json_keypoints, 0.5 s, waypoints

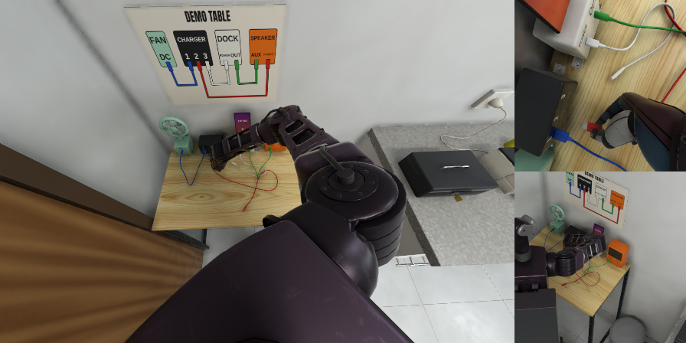R 566 -189 898, 82 32 -48, -38 -32 -87, 0, tips 13 34 104, 13 49 105, 6 38 52, -9 36 47, -18 35 43. Base. Head -42 60. Camera 100 -48 1559, 37 -33 -87, -67 -74 0
{"arm": {"points": [467.9, -226.8, 955.7, 569.9, -185.3, 907.1, 562.4, -191.8, 889.7], "thumb": [12.7, 33.8, 103.7], "index": [13.3, 48.9, 104.7], "middle": [5.7, 38.0, 52.3], "ring": [-8.9, 35.8, 47.2], "little": [-18.4, 35.4, 43.0]}, "base": [0.0, 0.0, 0.000], "head": [-0.741, 1.052]}

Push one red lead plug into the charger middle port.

{"arm": {"points": [472.6, -242.9, 905.4, 585.6, -201.8, 900.5, 582.7, -201.0, 880.8], "thumb": [15.3, 48.1, 97.5], "index": [16.3, 33.5, 98.5], "middle": [5.6, 37.5, 53.0], "ring": [-9.1, 35.9, 46.9], "little": [-18.1, 35.4, 43.1]}, "base": [0.1, 0.2, 0.000], "head": [-0.739, 1.051]}
